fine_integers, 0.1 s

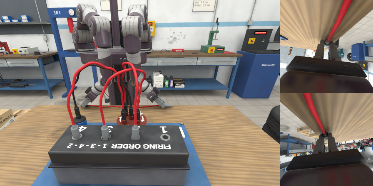R 270 -170 25, -1 -70 -71, 100 -1 0, 16. L 271 316 24, -1 71 -71, -100 -1 0, 19. Base. Camera 1003 199 425, -91 -3 -41, -3 100 -1
27021,-17023,2470,17738,17552,-7336,1615,27075,31646,2431,-17682,17519,7358,1894,0,0,0

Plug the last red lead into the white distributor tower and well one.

27338,-17106,3768,18087,17218,-7053,24,27804,31656,3652,-18054,17239,7056,3,6,0,0
